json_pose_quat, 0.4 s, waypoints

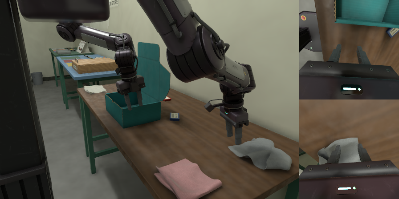R 568 -142 61, 16 -5 -99, 32 95 0, 47. L 310 175 133, 18 0 -98, 98 1 18, 42. Base. Camera -32 -578 446, 46 83 -33, 88 -48 0
{"right": {"position": [0.568, -0.142, 0.061], "rotation": [0.085, 0.164, 0.983, -0.013], "gripper": 0.047}, "left": {"position": [0.310, 0.175, 0.133], "rotation": [0.064, 0.701, 0.707, 0.062], "gripper": 0.042}, "base": [0.000, 0.000, 0.000]}

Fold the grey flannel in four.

{"right": {"position": [0.582, -0.147, 0.015]}}
